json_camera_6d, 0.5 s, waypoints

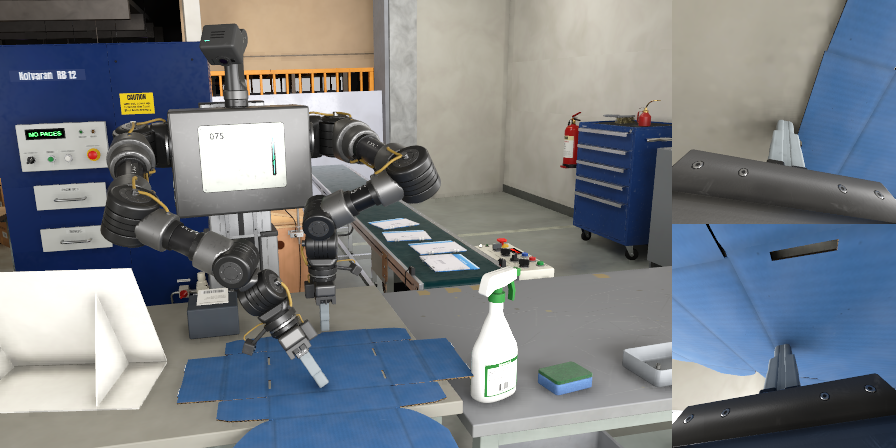R -30 308 1170, 56 83 0, -11 7 99, 0. L -27 248 1450, 3 97 23, 13 22 -97, 0. Base. Camera 626, -3 -97 -23
{"right": {"position": [-0.030, 0.308, 1.170], "rotation": [-0.820, 0.557, -0.128, -0.107, 0.071, 0.992], "gripper": 0.000}, "left": {"position": [-0.027, 0.248, 1.450], "rotation": [0.991, -0.059, 0.117, 0.128, 0.221, -0.967], "gripper": 0.000}, "base": [0.000, 0.000, 0.000]}

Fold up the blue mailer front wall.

{"right": {"position": [-0.030, 0.320, 1.173], "rotation": [-0.826, 0.549, -0.128, -0.112, 0.062, 0.992], "gripper": 0.000}, "left": {"position": [-0.024, 0.252, 1.436], "rotation": [0.991, -0.058, 0.118, 0.129, 0.224, -0.966], "gripper": 0.000}, "base": [0.000, 0.000, 0.000]}
